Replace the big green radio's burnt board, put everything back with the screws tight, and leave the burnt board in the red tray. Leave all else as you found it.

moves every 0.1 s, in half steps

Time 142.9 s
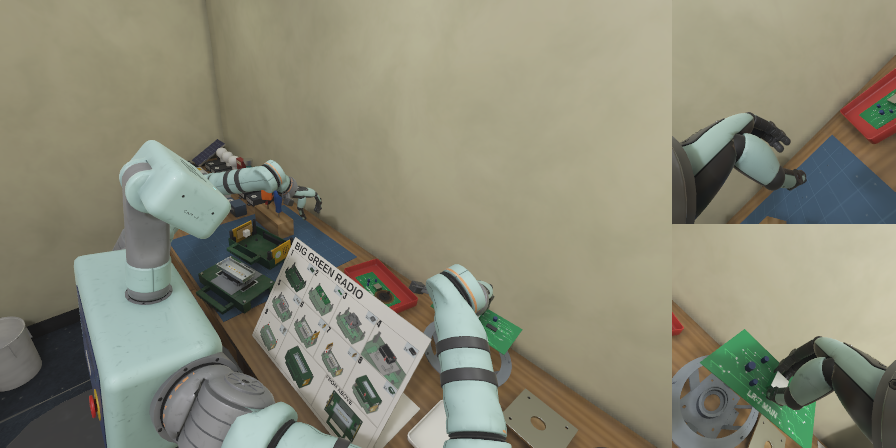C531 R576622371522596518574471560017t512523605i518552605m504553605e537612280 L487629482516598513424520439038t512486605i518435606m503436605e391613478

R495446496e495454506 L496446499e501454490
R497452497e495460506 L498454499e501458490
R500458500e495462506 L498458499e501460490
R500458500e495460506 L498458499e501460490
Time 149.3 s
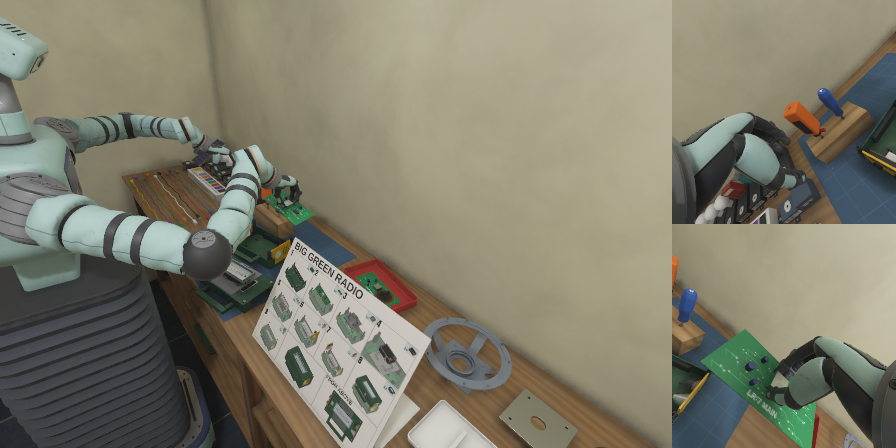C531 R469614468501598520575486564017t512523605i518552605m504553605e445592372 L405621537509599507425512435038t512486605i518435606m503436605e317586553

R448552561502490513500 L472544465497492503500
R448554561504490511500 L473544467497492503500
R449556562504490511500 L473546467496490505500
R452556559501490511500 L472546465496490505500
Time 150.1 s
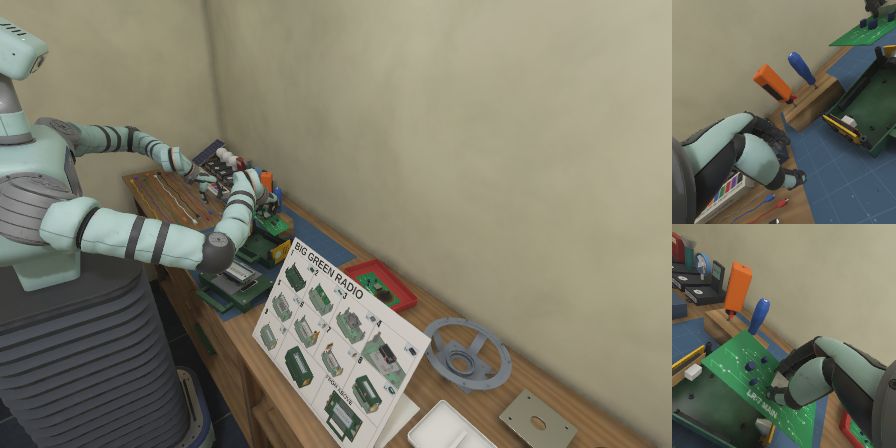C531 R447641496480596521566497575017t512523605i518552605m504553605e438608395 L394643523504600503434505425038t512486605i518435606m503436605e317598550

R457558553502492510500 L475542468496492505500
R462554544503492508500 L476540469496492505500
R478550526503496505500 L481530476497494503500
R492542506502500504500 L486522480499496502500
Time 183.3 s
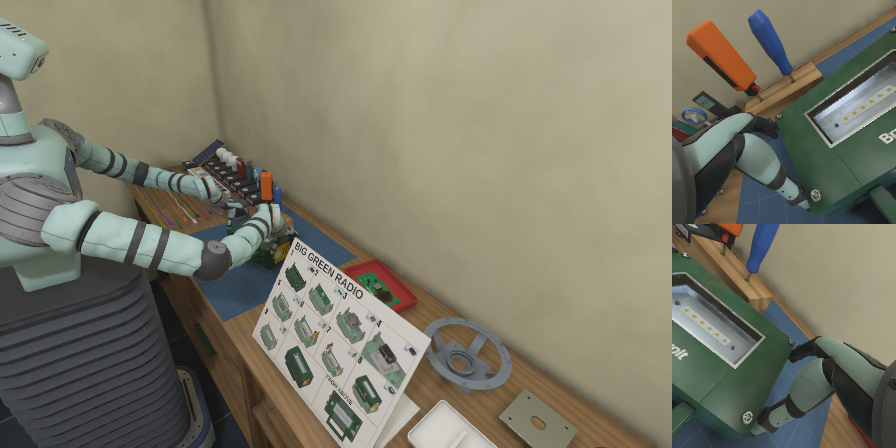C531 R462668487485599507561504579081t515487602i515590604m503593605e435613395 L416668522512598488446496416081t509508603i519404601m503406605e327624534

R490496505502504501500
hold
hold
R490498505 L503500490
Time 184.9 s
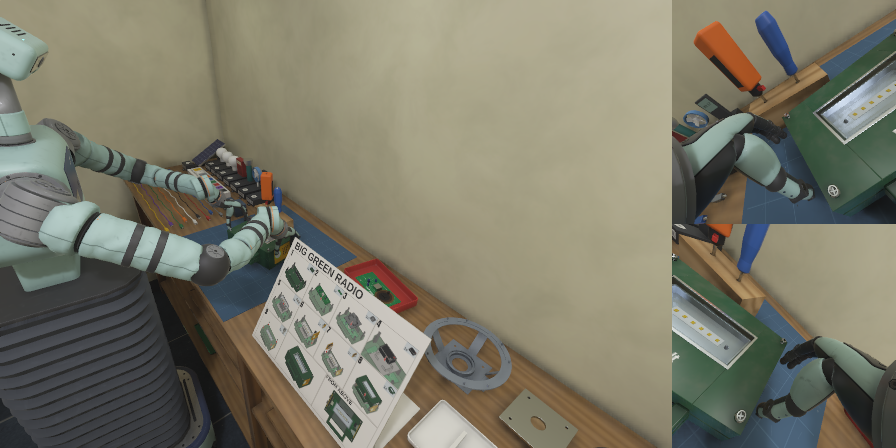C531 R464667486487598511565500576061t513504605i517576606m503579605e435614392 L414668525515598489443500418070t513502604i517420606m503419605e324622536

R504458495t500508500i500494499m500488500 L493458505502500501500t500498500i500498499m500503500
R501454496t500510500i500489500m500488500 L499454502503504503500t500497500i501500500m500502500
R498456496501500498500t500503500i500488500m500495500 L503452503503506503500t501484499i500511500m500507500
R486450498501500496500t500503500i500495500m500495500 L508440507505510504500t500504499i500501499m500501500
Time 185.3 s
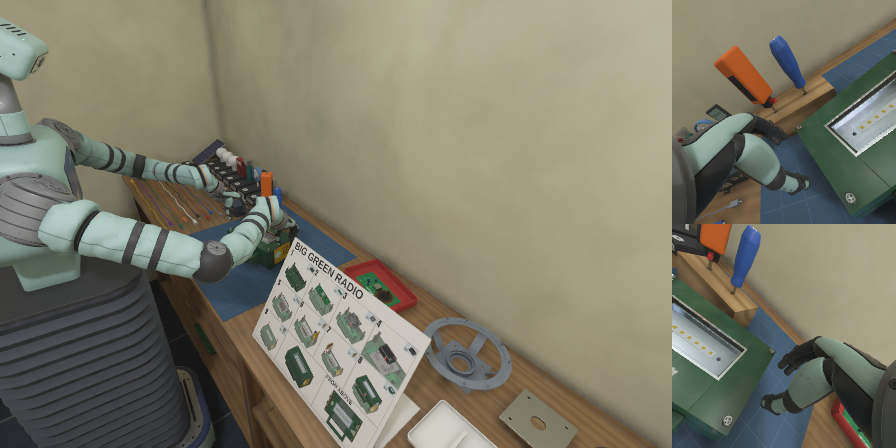C531 R464658486488599512565499576040t513513605i517565605m504566605e438611391 L414657526513599491440500420051t513488605i518426607m503423605e324619539

R472448499504500493500t500502500i500497500 L509426511506514505500
R445466500509500487500t500503500 L510414513508514507500
R421488500511500481500t500507499i500494499m500497499e490524481 L511406512506514508500e526444522
R412498501511498478500t502523494i500484496m500491498 L512404510506516508500m500499500
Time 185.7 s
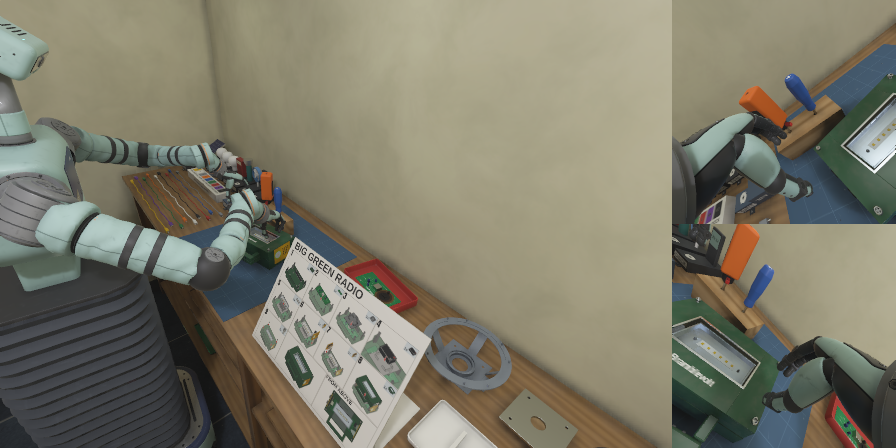C531 R451652486500598518564486575031t513518604i517560605m504562605e437612386 L417638529507600495431501427065t513499604i518422605m503422605e329609543

R409502501513498479500t500500499i500501500m499500500 L512406513508516509500
R409504501513498479500t500494501i500505501m500503501 L519414524506516508500
R412502501514498478500 L530424536506514505500
R412504501512500476500 L542450552505508504500
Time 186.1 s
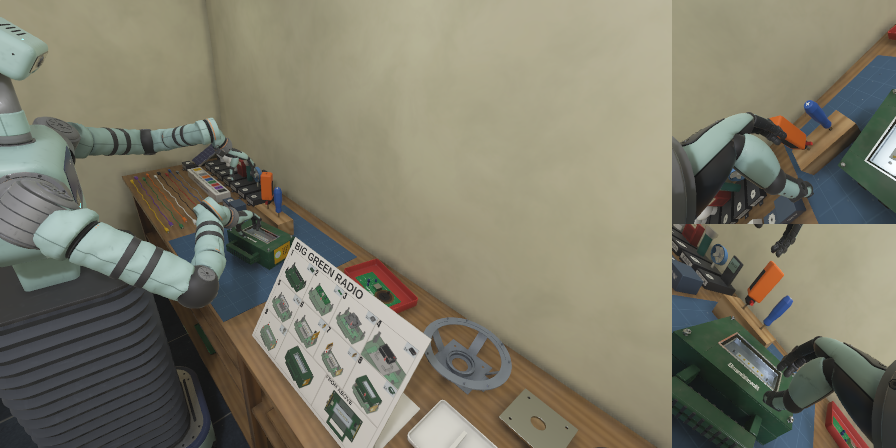C531 R433653487516595528560468574033t513517605i518562605m503563605e430623385 L422622536501600499424500435065t513500604i518422605m503421605e335598546

R415510501511500478500e455550509 L550478564503504503500
R433528501509500484500e464538506 L552494565
R457546500506500490500 L549502560
R480550499 L541504548
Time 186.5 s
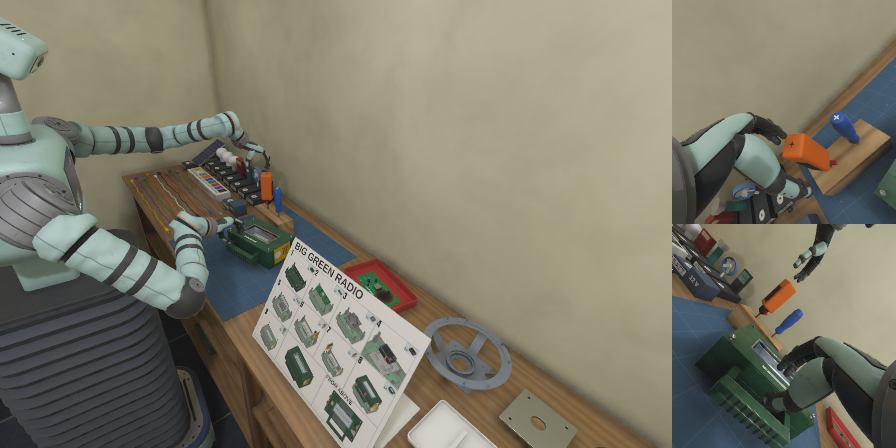C531 R421660488526591533556458571034t513516605i518562605m503563605e422633386 L434621550499600499423499436066t513500604i518422605m503421605e343594543

R493540496501498498500 L530502536
R498524496 L517502523
R500512497 L508500509
R498504499 L502498501
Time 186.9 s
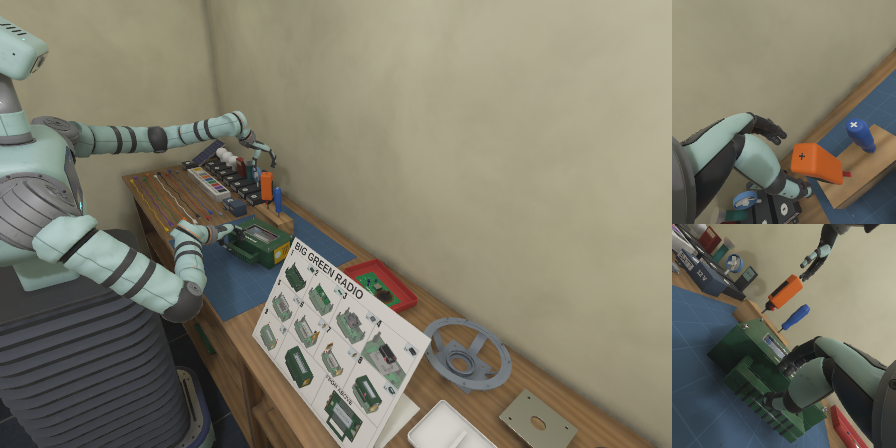C531 R421665488526591533555457572034t513516605i518562605m503563605e420634385 L437621555500600500423500436066t513500604i518422605m503421605e346593541

L498498499501500498500
L498498499
hold
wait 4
R500496497 L498496496
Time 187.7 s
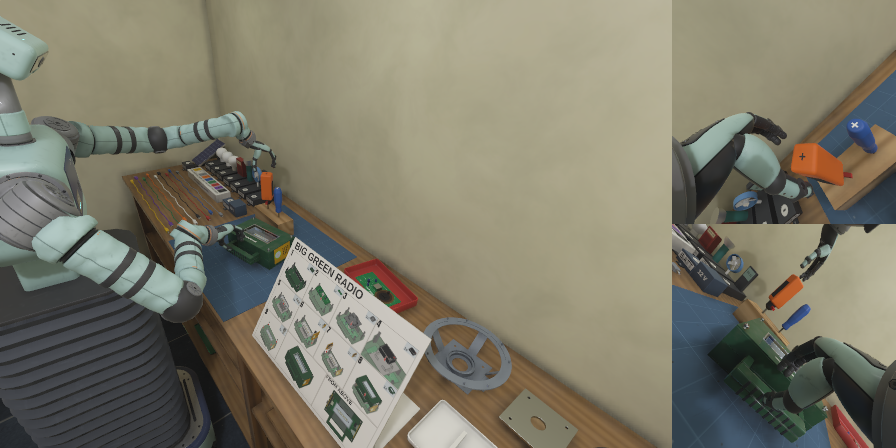C531 R420665488526591533555458572034t513516605i518562605m503563605e420634385 L437621555500600500423500436066t513500604i518422605m503421605e346594541

R501496496 L500496494
hold
hold
hold
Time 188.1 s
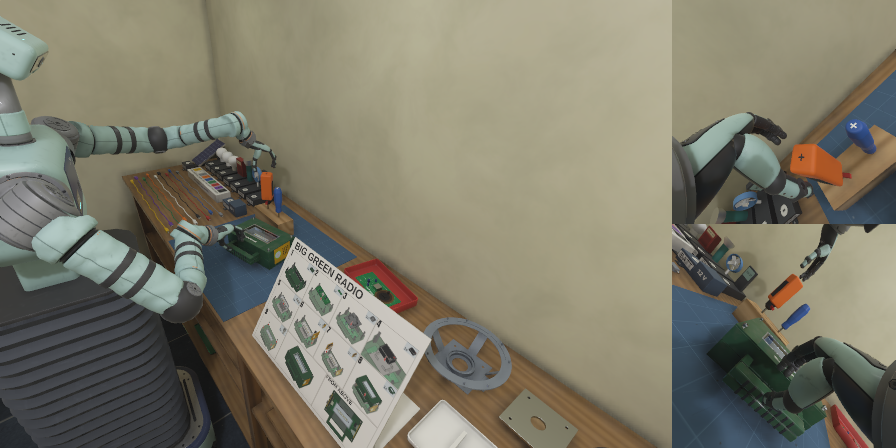C531 R421665488526591533555458572034t513516605i518562605m503563605e420634385 L438621555500600500423500436066t513500604i518422605m503421605e346594541

R497516497 L497498497500494500500t500493500i500506500m500505500
R497534497500502500500e496504502 L497498497500486500500
R500534497e496504502 L500498497500480500500i500506500m500505500
R500526497 L501498496502474501500t500499500i500501500m500501500
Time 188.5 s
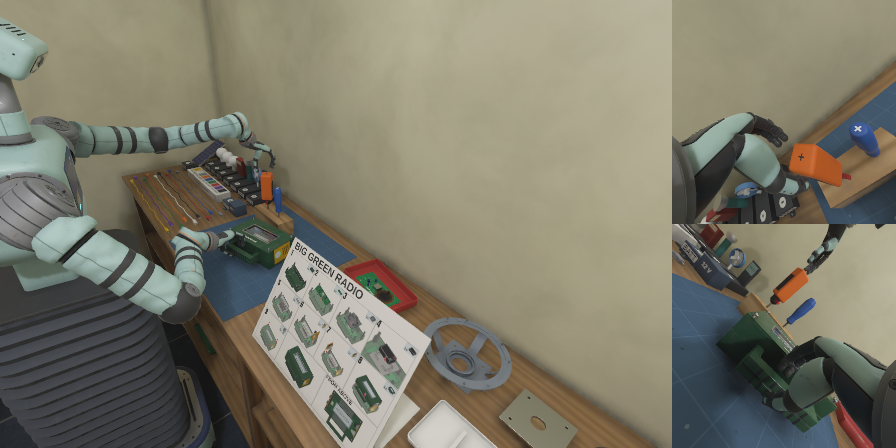C531 R421672487526591533556458571034t513516605i518562605m503563605e419635385 L438622555500600500431500427054t513493604i517428605m504426605e348594540

R500512497 L501500496502468501500t500489500i500507500m500504500
L501500496503464500500t500499500i500502500m500502500
R498498499 L501498496503464500500t500492500i500506500m500503500
L501500496502464501500t500504500i500498500m500501500
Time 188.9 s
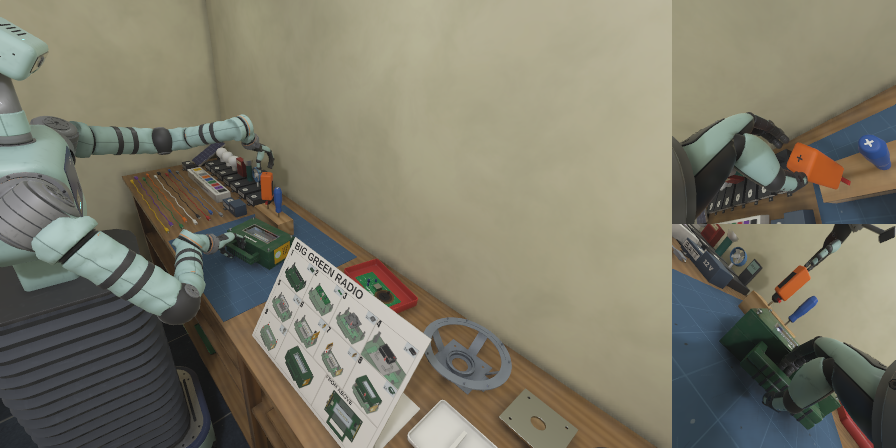C531 R421673487526591533556458571034t513516605i518562605m503563605e418636385 L438622554500600501453501412045t513488604i517432605m504429605e353593537

L501500496502464501500
L501500496502464501500
L501500496502462501500t500502500
L501502496502464501500
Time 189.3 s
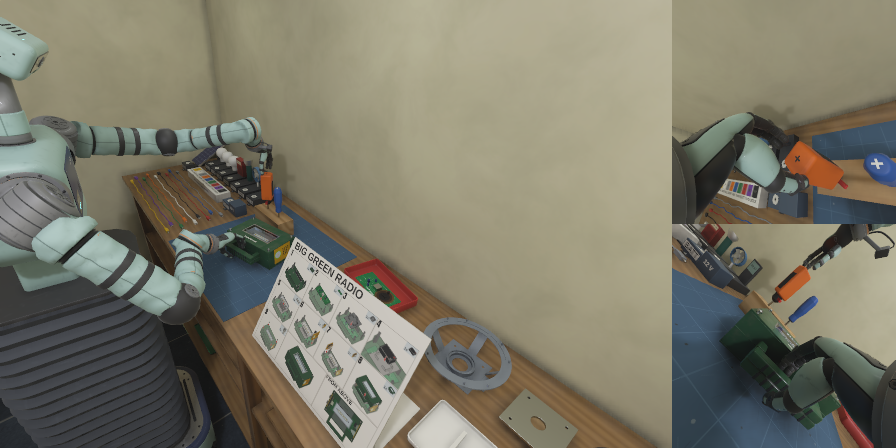C531 R421673487526591533556458571034t513516605i518562605m503563605e418636385 L439623554499600501480501402050t513492604i517430605m504429605e359592531

L500518494503470500500
L498538496503476500500
L497552500500486500500
L497556500500494500500
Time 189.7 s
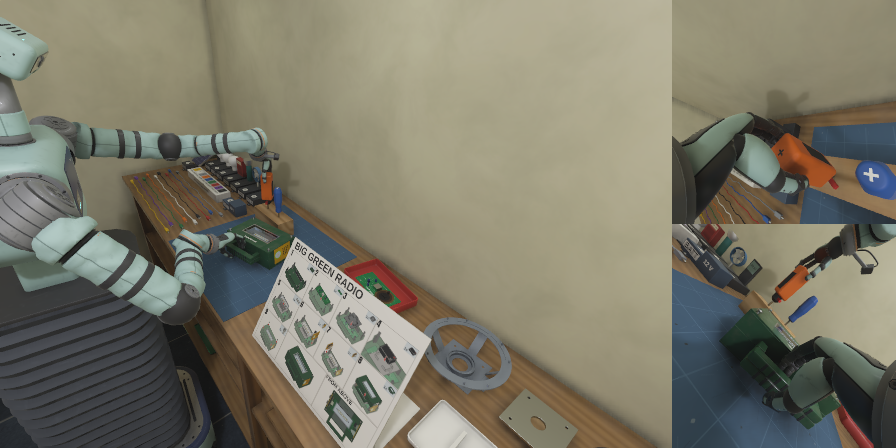C531 R421673487526591533556458571034t513516605i518562605m503563605e418636385 L439633554498600501495501400050t513492604i517430605m504429605e363595526

L496546499
L496528499
L497512497
hold
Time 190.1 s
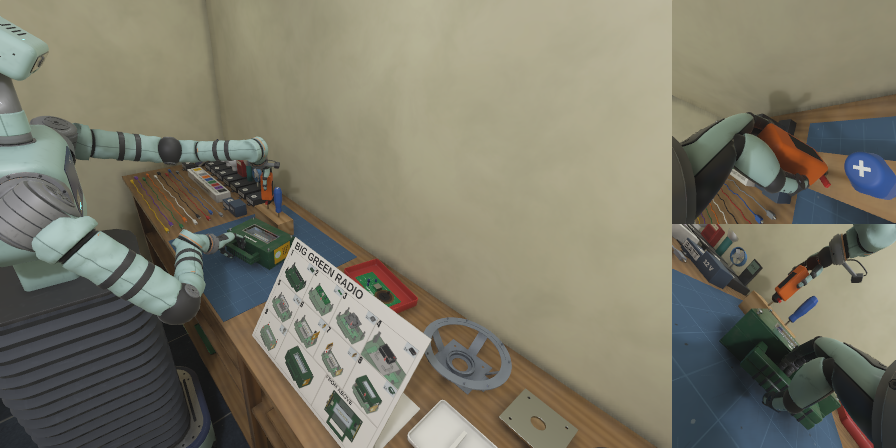C531 R421673487526591533556458571034t513516605i518562605m503563605e418636385 L439639554498600502495502400050t513492604i517430605m504429605e363598525

L497496497
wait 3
Lt500486500i500513500m500513500
Lt500477500i502510502m499511502
Lt500477500i502510502m499511503
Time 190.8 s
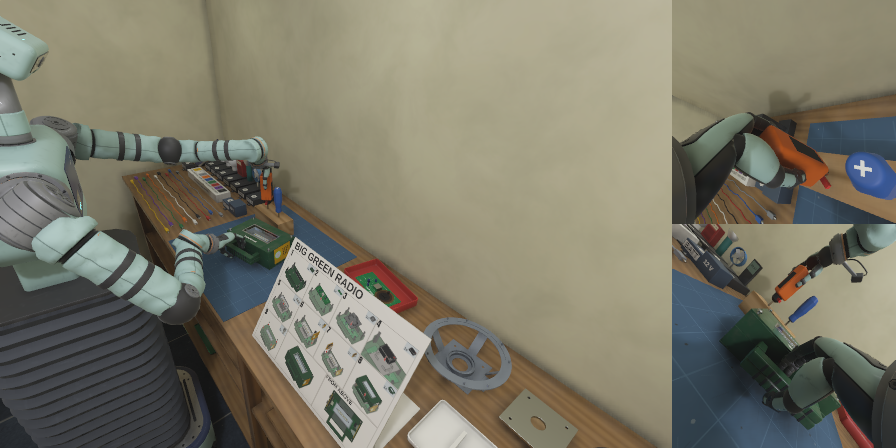C531 R421673487526591533556458571034t513516605i518562605m503563605e418636385 L439639554498600502495502400038t512485605i518435606m503435607e363598525

Lt500477498i502510501m499511502
Lt499470494i502510501m499511502
Lt499465491i502511501m499514500
Lt498465490i501513499
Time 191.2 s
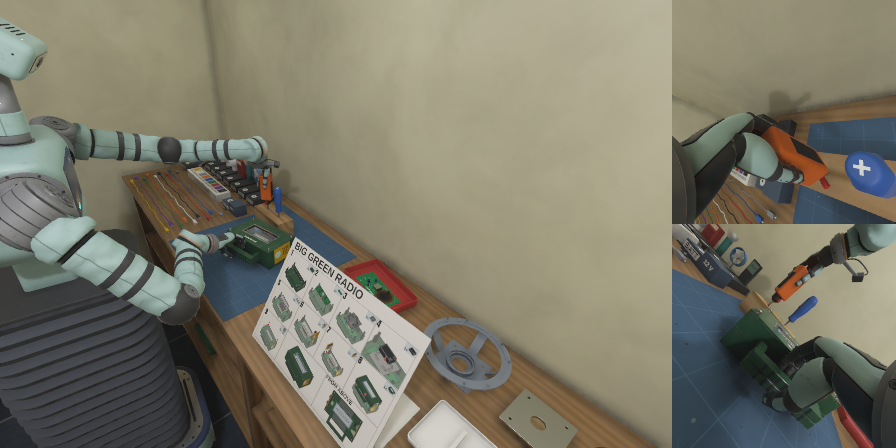C531 R421673487526591533556458571034t513516605i518562605m503563605e418636385 L439638553498600502495502400037t509484607i522434609m501434612e363597525

Li499513499
Lt501465491
hold
hold
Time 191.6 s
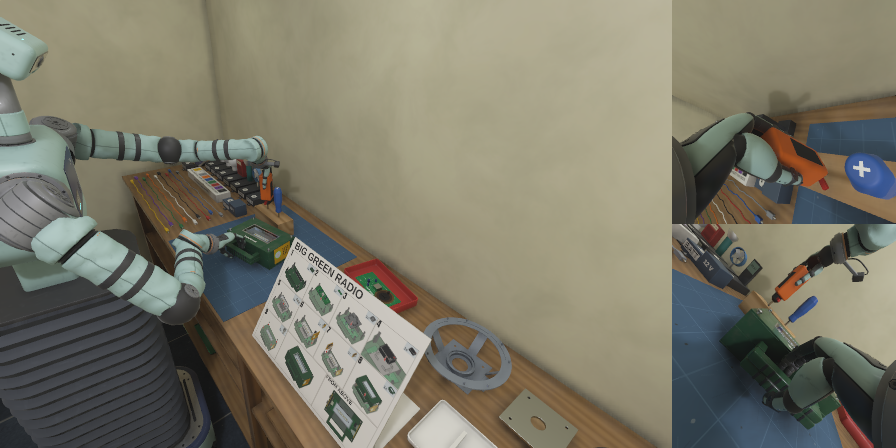C531 R421673487526591533556458571034t513516605i518562605m503563605e418636385 L439638554499600502495502400038t507484607i523434609m501434612e363597525

hold
hold
Rt500503500i500499500m500498500 L496482499
Rt500507500i500493500m500493500 L496460499e503478505
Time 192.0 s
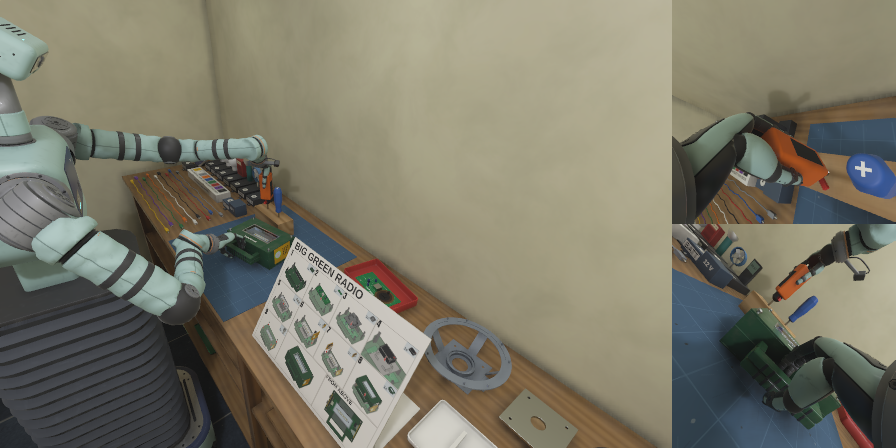C531 R421673487526591533556458571032t513517605i518561605m504562605e418636385 L439636554499600501495501400038t507484607i523434609m501434612e363597525

Ri500490500m500489500 L497432500
Rt500506500i500495500m500494500 L495416496502502501500
Rt500505500i500496500m500495500 L494412492502506501500
Rt500503499i500497499m500498499 L492420488500514500500
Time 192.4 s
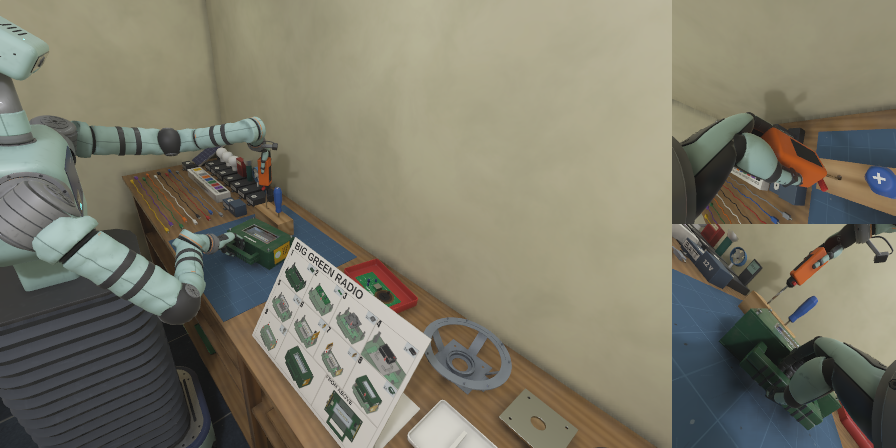C531 R421673487526591533556458571018t513524605i518555606m503555606e418636385 L439620553499600502491502400038t506484607i523434609m501434612e363591528

Rt501515495i500489496m500494497 L490452481499524502500
Rt502522491i499484494m500491496 L487480475499530502500
Rt503525489i499482493m500490496 L485494474499534502500
Rt503529486i499479491m501488495 L485496474499536502500
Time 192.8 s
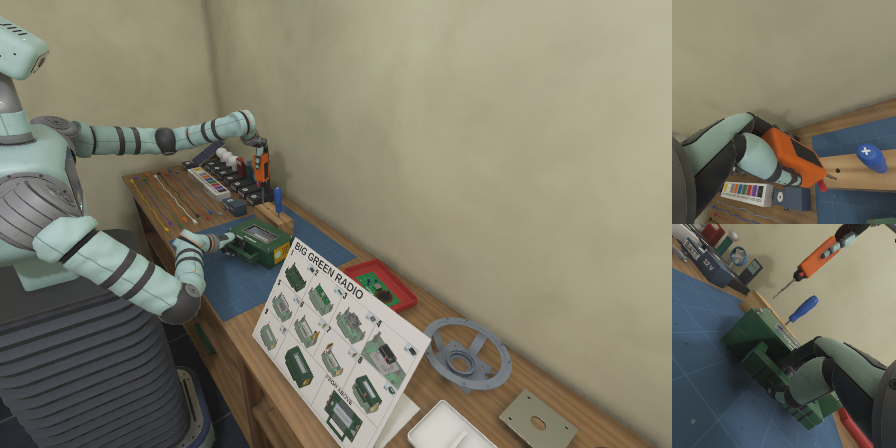C531 R421673487526591533556458571014t513527604i517553605m503554605e418636385 L436616548498600501468501405038t506484607i523434609m501434612e358592532

Rt504529485i500478490 L485496471499534502500
Rt504529486m501487494 L485494471499534502500
Rt503526488i501479492m500488495 L487494473497534500500
Rt504524490i503481493 L487496473497536500500
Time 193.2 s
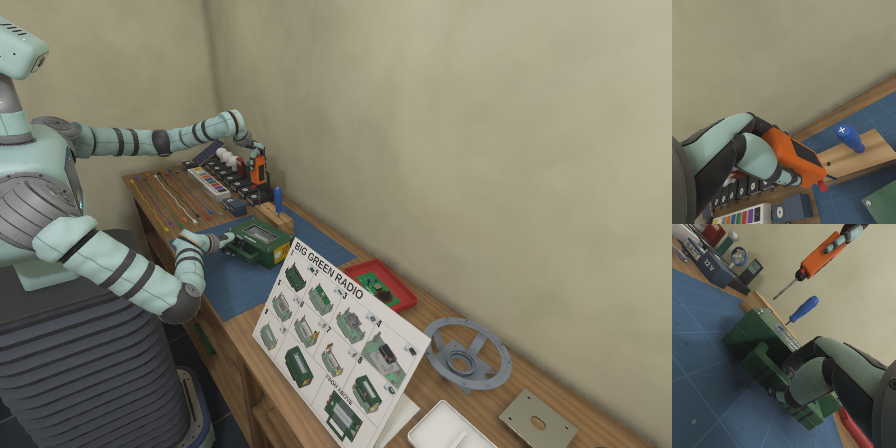C531 R421673488526591533556458572013t512527604i515553605m504553605e418636385 L434616544498600501447500415038t506484607i523434609m501434612e352595536

Rt503521491i502483494m500490496 L487494473499536502500
Rt502517494i498487495m500492497 L487496473499534502500e477504515
Rt501512496i498490497m500494498 L487494475497534500500
Rt501510497i499491497m500495498 L485494474497534500500
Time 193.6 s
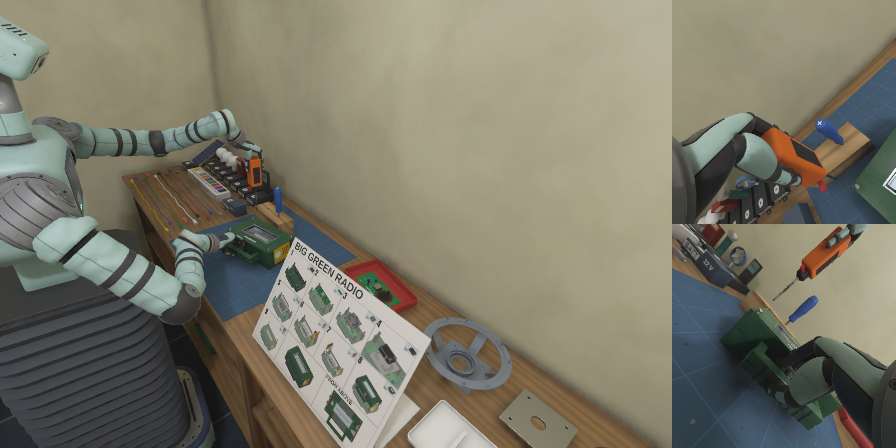C531 R421673487526591533556458571014t513526604i517553605m503553606e418636385 L431616538498600500424499435037t506484607i523434609m501434612e347597540

Rt501508498i500492498 L485494474497534500500
L488496474497534500500
Rt501512497i499490497m500494498 L488496477499530502500
Rt501513496 L490494481500524500500
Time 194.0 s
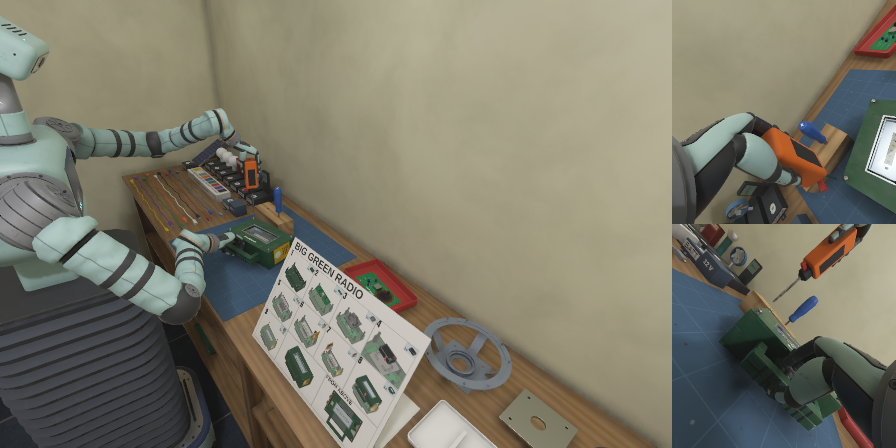C531 R421673488526591533556458571015t513526604i518553606m503553606e418636385 L429616533497600500411498455037t506484607i523434609m501434612e342598542

L493496486498516499500
Rt501512497 L495498490498508499500
Rt501511497i500491497 L497500495500504500500
L498500496
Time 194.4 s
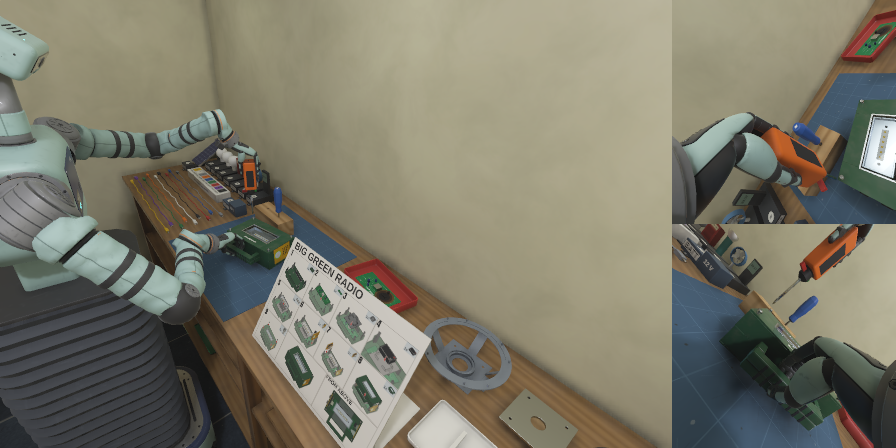C531 R421673488526591533556458571015t513526604i517553606m503553606e418636385 L428617531498600500408498461037t506484607i523434609m501434612e341600542

Rt501510497i500492497 L497500497
Rt501509497 L497500497
Rm500495498
Rt501511497i500491497m501494498
Rt502515495i500488496m501493497
Rt502518493i500486495m501492496
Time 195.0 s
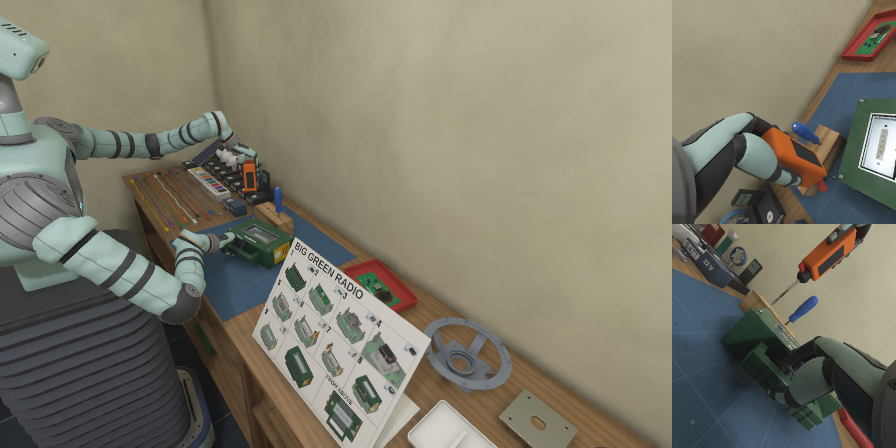C531 R421673487526591533556458571014t513526604i518553605m504553606e418636385 L428618531498600500408498460037t506484607i522435609m501434612e341600542

Rt502518494
L498492496497500500500
L500490494496500499500
Ri498486495 L500490494497500497500
Rt502517494i498487495
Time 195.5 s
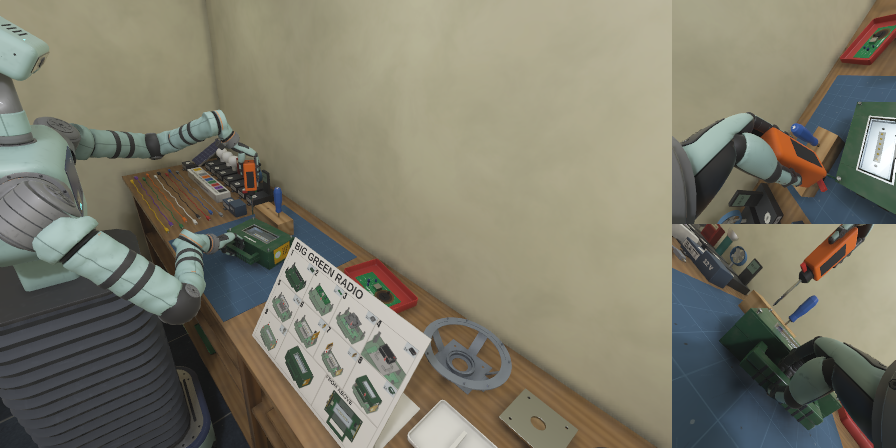C531 R421673487526591533556458571014t513526604i519553605m504553605e418636385 L429618531498600497408497461037t506484607i522435609m501434612e341600542

Rt502516495
hold
Rm500493497
Ri500488496
hold
L497500497
L497506495
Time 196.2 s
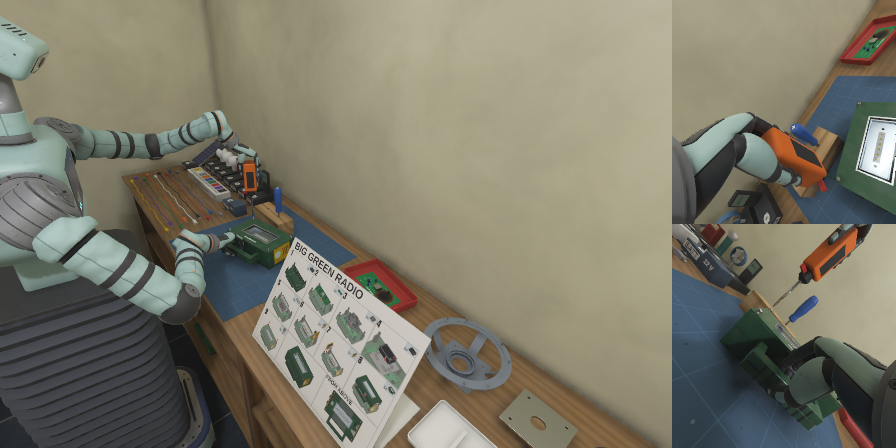C531 R421673487526591533556458571014t513526604i518553605m504553605e418636385 L428618531499600497408498461037t506484607i522435609m501434612e341600542

Rt502515495 L497508495
L498506496
Rt502514495 L498506496
L497508497
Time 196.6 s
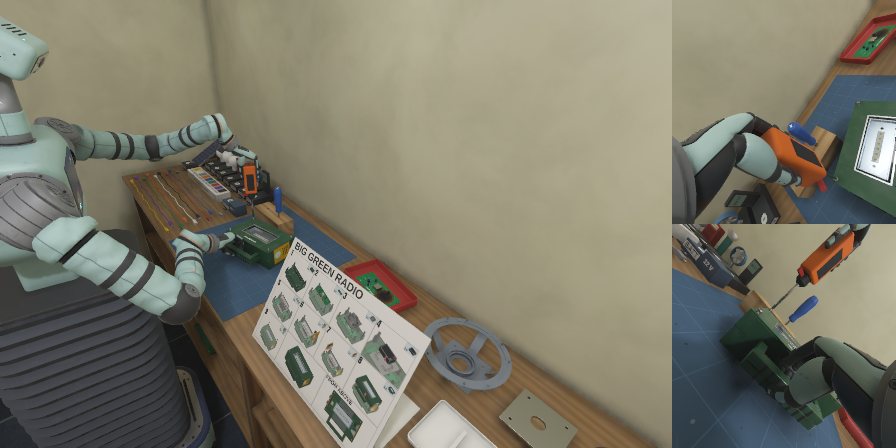C531 R421673487526591533556458571014t513526604i518553605m504553605e418636385 L428620530499600497408498461037t506484607i522435609m501434612e340602542

L497512497499500502500
L498512499
hold
L497512500
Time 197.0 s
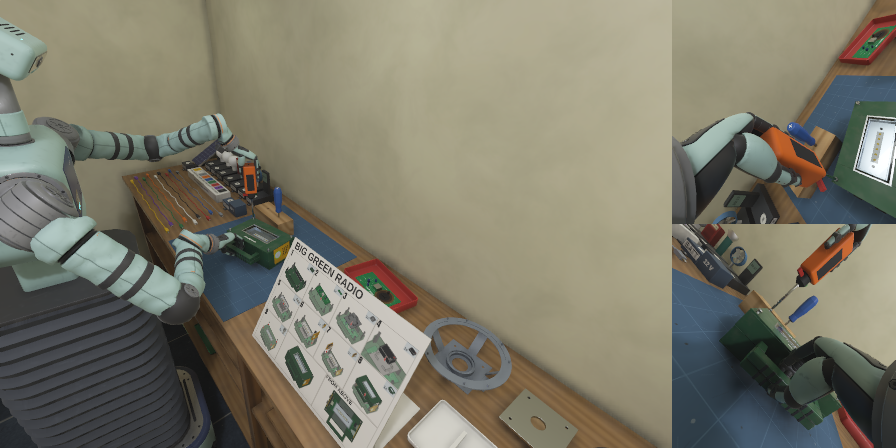C531 R421673487526591533556458571014t513527604i518553605m504553605e418636385 L429620530499600497408498461037t505484606i522435609m501434612e340602541

Rt502515495i499487495m500492497
hold
hold
hold
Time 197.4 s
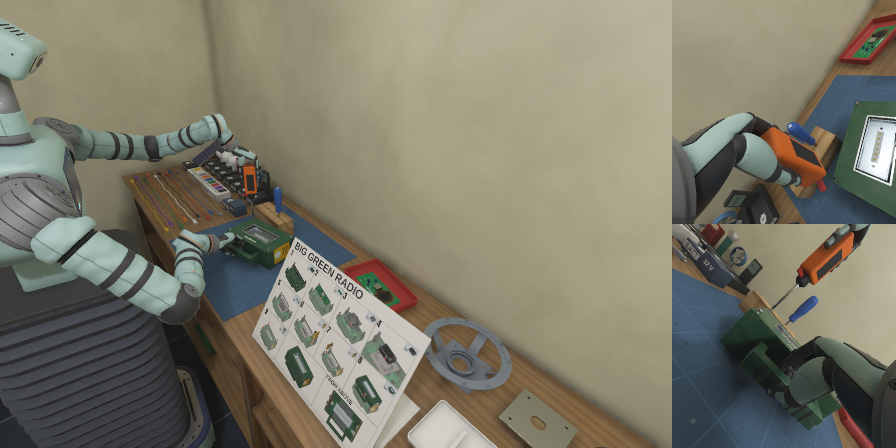C531 R421673487526591533556458571014t513527604i517553605m504553606e418636385 L428620530499600497408498461037t505484606i522435609m501434612e340602541

hold
hold
hold
hold
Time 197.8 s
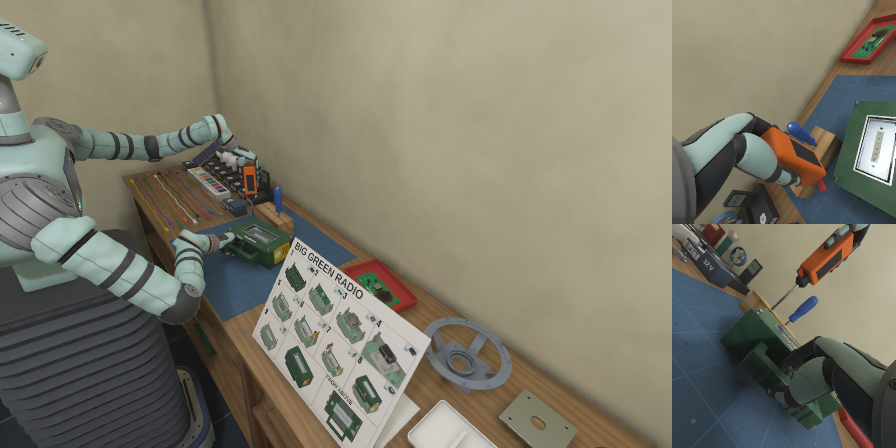C531 R421673487526591533556458571014t513527604i517553605m504553606e418636385 L428621530499600497408498461037t505484606i522435609m501434612e340602541

hold
hold
hold
hold
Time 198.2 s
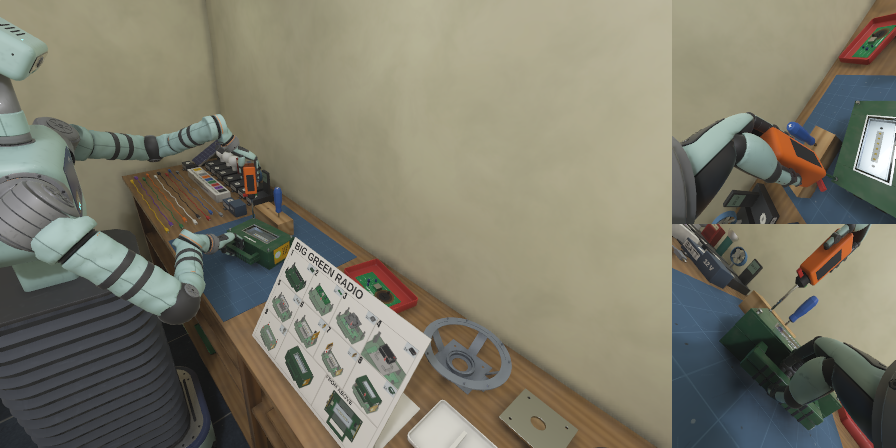C531 R421673487526591533556458571014t513527604i517553605m504553606e418636385 L428621530499600497408498461037t505484606i522435609m501434612e340602541

hold
hold
hold
L498508499
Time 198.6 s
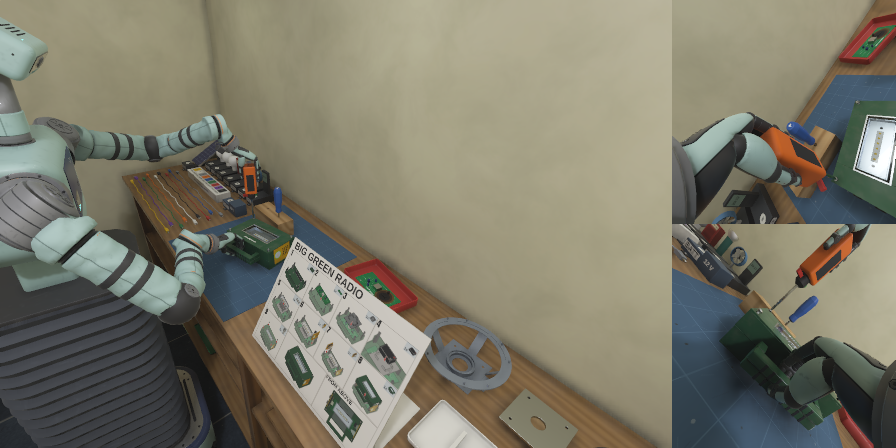C531 R421673487526591533556458571014t513527604i517553605m504553606e418636385 L428621530499600497408498461037t505484606i522435609m501434612e340602541

L498510499
hold
hold
hold
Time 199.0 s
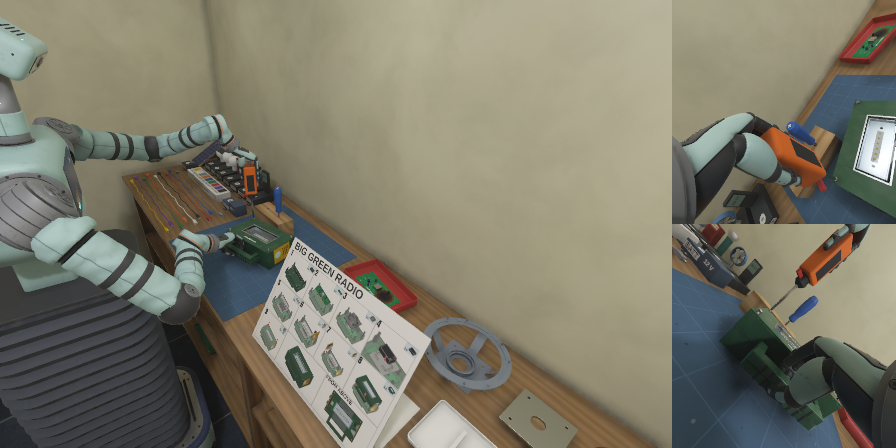C531 R421673487526591533556458571014t513527604i517553605m504553606e418636385 L429621530499600497408498461037t505484606i522435609m501434612e340602541

hold
hold
L497508497
L497510497
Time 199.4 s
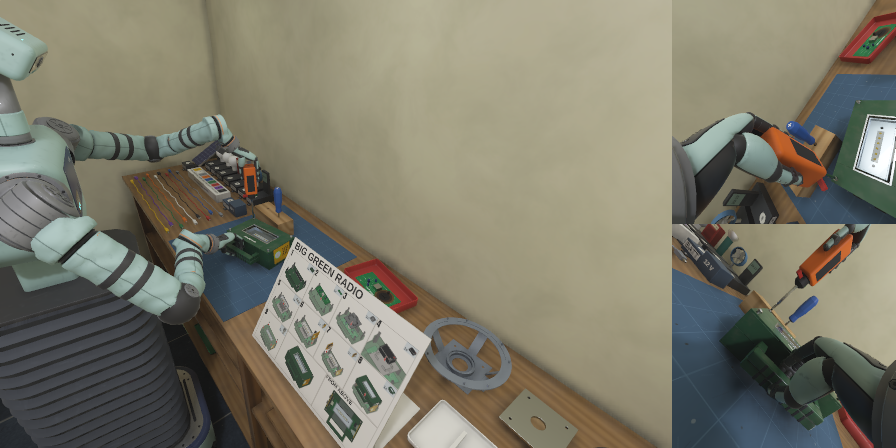C531 R421673487526591533556458571014t513526604i517553605m504553606e418636385 L428621530499600497409498460038t508484607i522434609m500435612e340602541

hold
hold
hold
hold
